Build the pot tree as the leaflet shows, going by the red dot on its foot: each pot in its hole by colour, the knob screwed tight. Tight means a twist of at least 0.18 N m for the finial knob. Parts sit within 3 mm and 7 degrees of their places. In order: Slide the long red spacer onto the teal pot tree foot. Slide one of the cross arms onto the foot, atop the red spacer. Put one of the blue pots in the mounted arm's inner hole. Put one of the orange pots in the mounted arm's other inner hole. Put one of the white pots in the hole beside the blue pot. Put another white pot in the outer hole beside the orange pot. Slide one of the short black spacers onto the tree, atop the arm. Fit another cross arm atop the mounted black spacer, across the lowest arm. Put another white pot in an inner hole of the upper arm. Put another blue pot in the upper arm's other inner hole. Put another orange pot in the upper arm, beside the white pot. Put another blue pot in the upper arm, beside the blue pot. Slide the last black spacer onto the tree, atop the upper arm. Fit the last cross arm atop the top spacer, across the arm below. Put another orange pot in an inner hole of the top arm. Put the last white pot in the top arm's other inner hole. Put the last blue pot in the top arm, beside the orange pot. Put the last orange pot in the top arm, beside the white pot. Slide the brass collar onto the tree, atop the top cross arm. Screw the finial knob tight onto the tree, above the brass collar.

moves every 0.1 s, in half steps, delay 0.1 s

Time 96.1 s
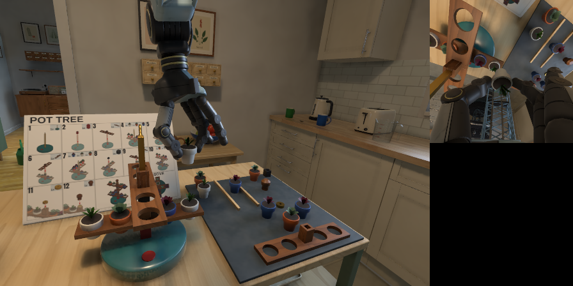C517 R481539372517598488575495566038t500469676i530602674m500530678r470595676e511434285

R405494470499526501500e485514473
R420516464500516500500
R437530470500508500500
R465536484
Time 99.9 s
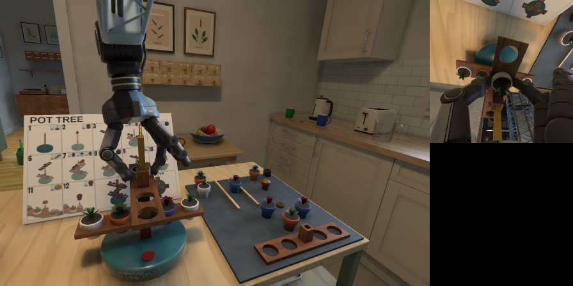C517 R460554364515598487584494554041t500468676i530611668m500532678r470604672e503447283

R499496501t500498500m500501500
R499476504t500496500m500503500
R504452507t500491500i500505496m500507500r500507496
R525434517501498501500t500489500i500510492m500510500r500513491
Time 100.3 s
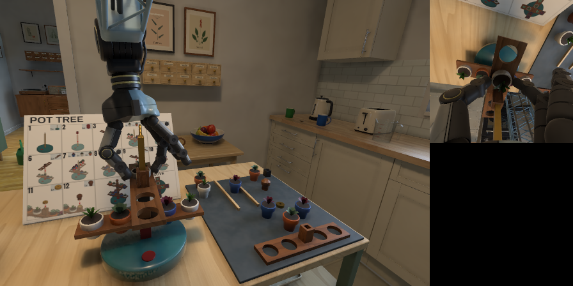C517 R460550364515598488584494554045t500465675i530609669m500534678r470604672e504444282

R548432531503494503500i500510492m500507500r500515490
R572448544506488503500i500510492r500513490e545426475
R589472547508482506500i500507494r500509493e547426471
R597498541511478509500i500505496m500501500
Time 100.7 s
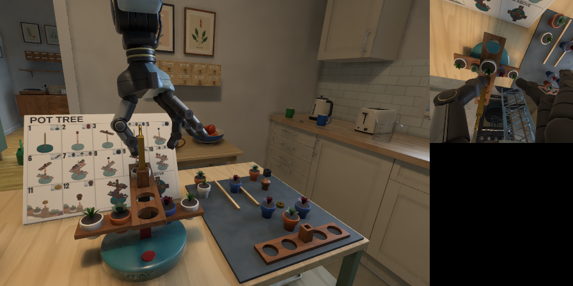C517 R472538371513599492581494558062t500456675i530621660m500542678r470620661e511433281

R604514537511476509500
R606526530511476509500r500501499
R603536525510476510500
R602542517511476511500e564432490
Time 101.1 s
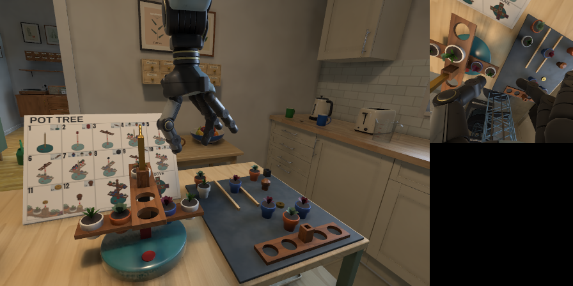C517 R493540377506600501570495571063t500456675i530625657m500542678r470624658e522421282

R602544517511478511500
R600548516508478511500
R598550516508478511500
R593548515508478511500
